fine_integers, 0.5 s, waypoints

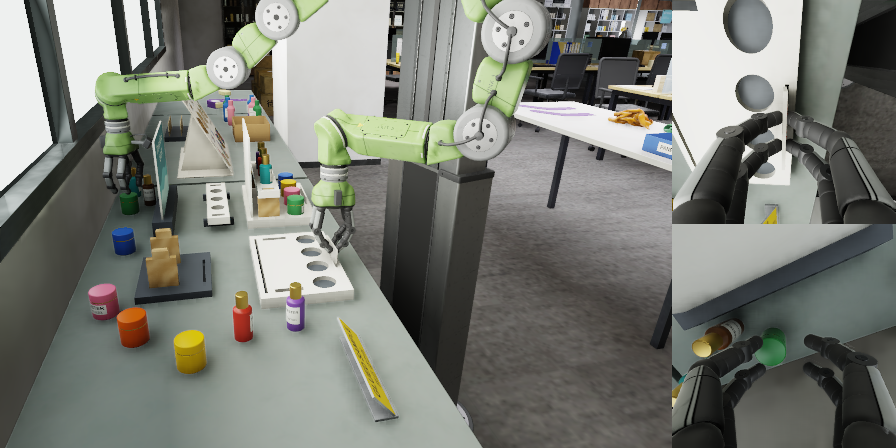R 564 -474 88, 0 0 -100, 59 81 0, 45, tips 18 -31 147, 18 30 147, -18 30 147, -18 -30 147. L 211 43 57, 6 8 -99, -96 28 -3, 0, tips 18 8 147, 18 -8 146, -18 -8 146, -18 8 146. Base. Camera 708 912 536, -46 -79 -39, -87 49 3
56399,-47406,8843,-9656,-29856,-15,4518,1842,-3073,14650,1842,3045,14653,-1842,3047,14653,-1842,-3046,14653,21058,4340,5670,-18283,24337,467,0,1841,796,14656,1842,-793,14640,-1842,-796,14633,-1842,794,14641,0,0,0

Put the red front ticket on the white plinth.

56384,-47399,8852,-9656,-29856,-11,4564,1842,-3074,14707,1842,3041,14688,-1842,3040,14688,-1842,-3040,14688,21055,4293,4991,-18674,24841,-294,0,1842,397,14422,1842,-228,14400,-1842,-157,14353,-1842,153,14344,8,0,1
